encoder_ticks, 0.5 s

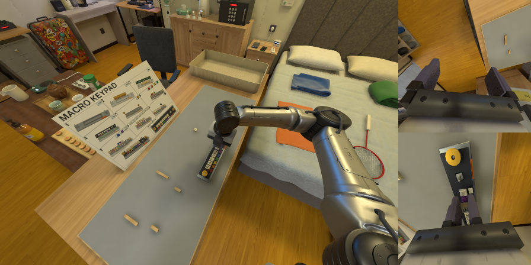R joints 71 57 -73 122 82 -96 122, 432 -254 85, 0 0 -100, -85 -53 0, 16. L joints 159 74 -129 117 117 -108 41, 351 407 337, 0 0 -100, 0 -100 0, 94. Torso joints 282. Base. Head -30 54. Camera 223 -36 571, 51 -29 -81, -50 -87 0
2861,2694,1219,3441,2985,952,3432,16,3852,2895,583,3384,3384,823,2519,94,282,0,0,2048,1710,2666

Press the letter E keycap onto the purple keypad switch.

2843,2693,1211,3436,2964,967,3428,0,3852,2895,583,3384,3384,823,2519,94,282,0,0,2048,1712,2665
